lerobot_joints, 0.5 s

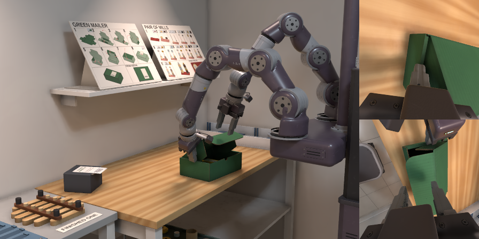R joints -42 29 0 116 -36 26 -17, 406 44 214, 34 -5 -94, 94 1 34, 50. L joints 6 35 39 81 66 33 -62, 507 127 89, 22 -47 -85, -1 -88 48, 0. Torso joints 792. Base. Camera -600 1533 574, 63 -75 -18, -77 -64 0
{"right_j1.pos": -41.7, "right_j2.pos": 28.7, "right_j3.pos": 0.3, "right_j4.pos": 116.5, "right_j5.pos": -36.1, "right_j6.pos": 26.0, "right_j7.pos": -16.8, "right_grip.pos": 53, "left_j1.pos": 6.1, "left_j2.pos": 34.7, "left_j3.pos": 38.7, "left_j4.pos": 80.7, "left_j5.pos": 65.5, "left_j6.pos": 32.7, "left_j7.pos": -62.2, "left_grip.pos": 0, "t1.pos": 791.9, "forward.pos": 0.0, "left.pos": 0.0, "turn_left.pos": 0.0}

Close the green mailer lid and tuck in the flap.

{"right_j1.pos": -39.4, "right_j2.pos": 37.2, "right_j3.pos": 3.3, "right_j4.pos": 106.9, "right_j5.pos": -51.2, "right_j6.pos": 25.3, "right_j7.pos": -5.9, "right_grip.pos": 100, "left_j1.pos": 5.6, "left_j2.pos": 35.8, "left_j3.pos": 39.4, "left_j4.pos": 80.0, "left_j5.pos": 66.1, "left_j6.pos": 31.4, "left_j7.pos": -62.8, "left_grip.pos": 0, "t1.pos": 790.9, "forward.pos": 0.0, "left.pos": 0.0, "turn_left.pos": 0.0}
